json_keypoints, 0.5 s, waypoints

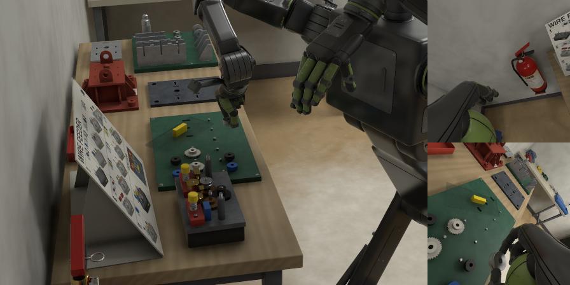R 277 -290 982, -14 5 -99, -27 -96 -1, 14, tips 18 27 106, 17 66 108, 6 45 63, -10 42 56, -22 42 51. L 402 211 1279, 0 0 -100, -100 0 0, 96, tips 15 12 123, 21 -106 124, 4 -106 125, -13 -107 122, -28 -104 102. Base. Camera 1109 1028 1766, -45 -76 -47, -85 53 -4
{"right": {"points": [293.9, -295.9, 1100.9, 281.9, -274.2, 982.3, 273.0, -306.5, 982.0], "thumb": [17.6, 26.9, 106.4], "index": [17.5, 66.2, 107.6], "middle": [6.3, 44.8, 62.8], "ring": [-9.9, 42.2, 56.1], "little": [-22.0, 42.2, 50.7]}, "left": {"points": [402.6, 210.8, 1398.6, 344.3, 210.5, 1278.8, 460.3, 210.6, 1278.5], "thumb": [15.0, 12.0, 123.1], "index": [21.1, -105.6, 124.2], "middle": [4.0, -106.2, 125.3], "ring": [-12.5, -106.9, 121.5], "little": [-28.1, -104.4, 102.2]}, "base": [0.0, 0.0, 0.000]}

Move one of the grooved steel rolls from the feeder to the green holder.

{"right": {"points": [253.3, -343.2, 1022.0, 238.7, -329.0, 903.3, 233.9, -348.4, 903.2], "thumb": [17.3, 32.2, 104.1], "index": [17.7, 59.9, 105.3], "ring": [-10.0, 42.0, 56.4], "little": [-21.7, 42.2, 50.6]}, "left": {"points": [403.1, 210.0, 1398.6, 344.7, 209.7, 1278.8, 460.7, 209.9, 1278.5]}}
